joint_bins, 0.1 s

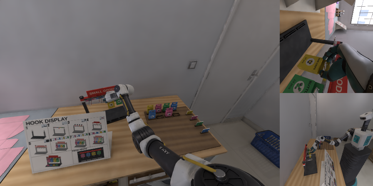R joints 49 2 73 39 -75 -100, 719 -155 199, 75 -4 -66, 5 100 0, 32, tips 15 22 125, 24 69 126, 7 70 125, -10 40 66, -22 40 59. Torso joints 371. Base. Head -31 33. Camera 81 -49 672, 71 -43 -56, -51 -86 1

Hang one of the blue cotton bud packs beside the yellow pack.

129 129 126 130 127 127 54 128 128 128 128 129 128 128 128 128 128 128 128 128 128 128 128 128 128 128 128 128
